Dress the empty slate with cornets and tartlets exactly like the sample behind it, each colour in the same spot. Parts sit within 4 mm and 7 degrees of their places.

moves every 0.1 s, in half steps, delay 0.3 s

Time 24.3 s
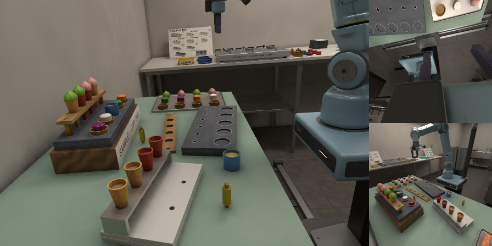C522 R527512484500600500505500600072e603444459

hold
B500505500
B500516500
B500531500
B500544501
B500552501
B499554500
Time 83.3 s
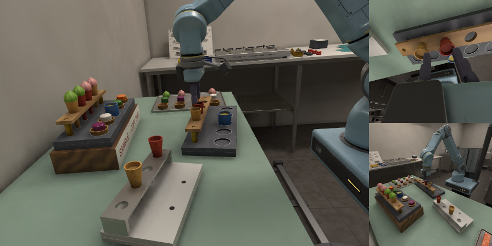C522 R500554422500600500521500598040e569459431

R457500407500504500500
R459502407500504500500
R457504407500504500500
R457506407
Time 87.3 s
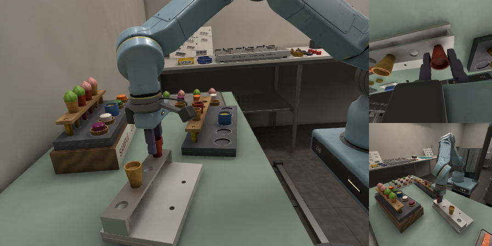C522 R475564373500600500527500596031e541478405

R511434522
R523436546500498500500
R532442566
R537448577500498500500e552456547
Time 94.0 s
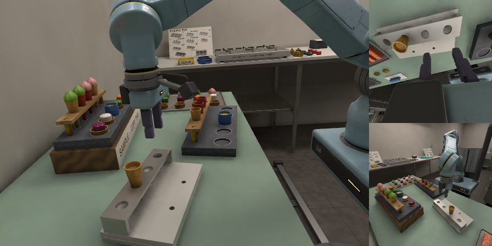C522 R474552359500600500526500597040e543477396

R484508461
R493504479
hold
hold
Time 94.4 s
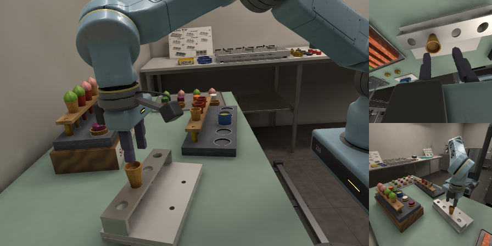C522 R469555347500600500526500597040e538485387

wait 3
R500500500500502500500
hold
hold
R496506501
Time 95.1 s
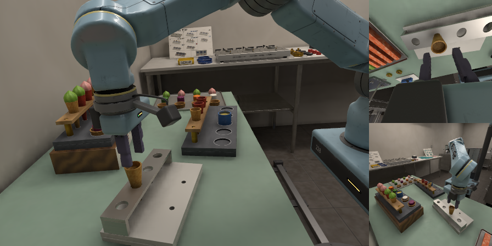C522 R469555345500600500526500597040e538487385

R496514501
R496526501
R499534502
R499534502
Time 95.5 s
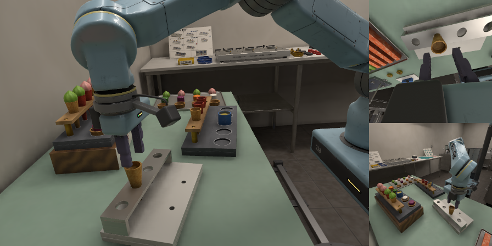C522 R468556345500600500527500596040e537487385

R499528502
R500518502
R500512502
hold
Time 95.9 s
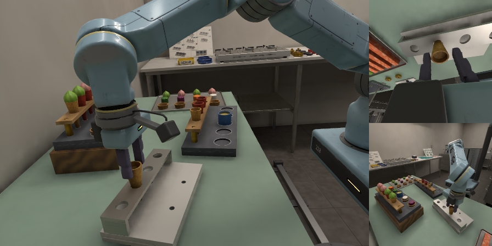C522 R468562345500600500527500596040e536489385

hold
R500500500
hold
R500500500500500500491
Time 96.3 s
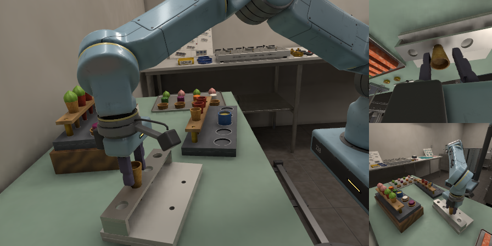C522 R468565346500600500527500596040e535490385

hold
hold
hold
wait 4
R500486500
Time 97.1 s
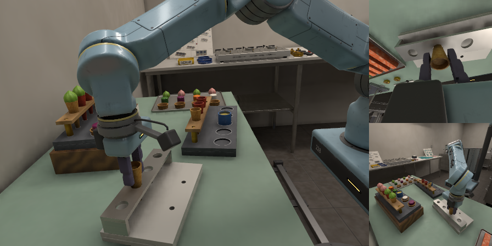C522 R468565346500600500527500596031e535490385

R500470500
R500452500e508486506
R500444502
R505448511
R510460522
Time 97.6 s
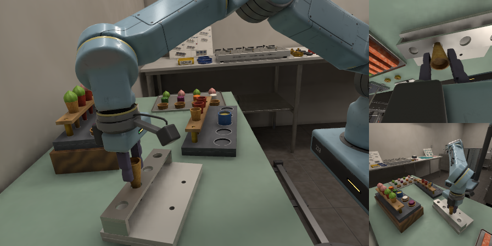C522 R468561346500600500527500596031e536489385

R518468549
R528468573500498500500
R535468586
R536472588
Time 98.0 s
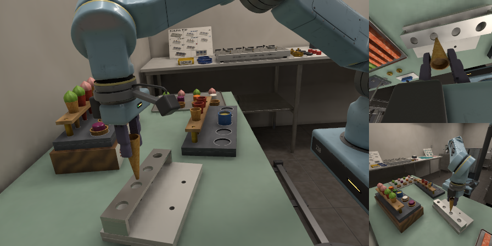C522 R470550349500600500527500596031e540481390

R536474590500498500500
R539474593
R539476593
R537480592500498498500e546466553
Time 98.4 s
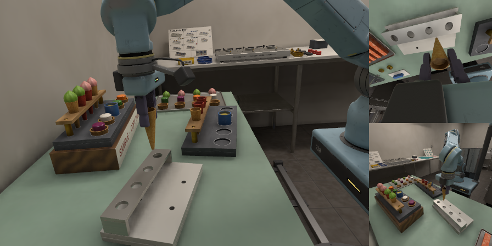C522 R476544366500600500526500597031e547472400

R538482596e545470551
R538482598500498500500e548470544
R537484594e548472538
R537486594502498500500e545476534
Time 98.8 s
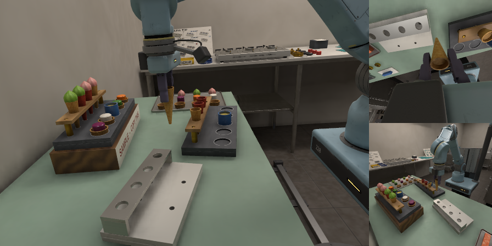C522 R486539389500600500524500597031e561461414

R538490596
R539492593500498500500
R537498594
R538500598
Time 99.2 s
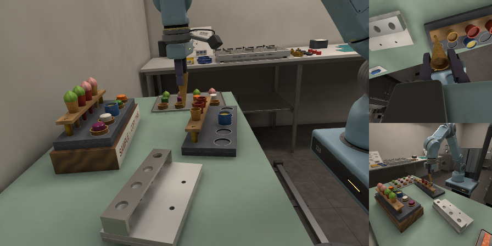C522 R495535410500600500523500597031e571455422

R537506594500498500500
R537512592
R536524590
R535536584501498498500
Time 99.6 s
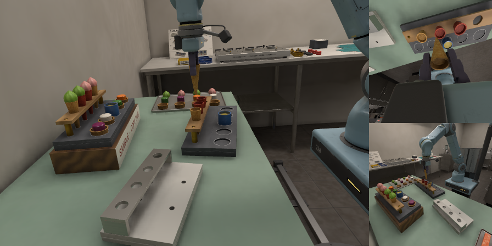C522 R503535431500600500522500598031e579452428

R527542568
R518544547
R510536526
R505524513
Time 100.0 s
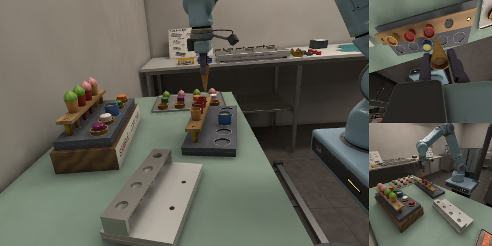C522 R511540447500600500520500598031e582452433

R503512503
hold
hold
hold
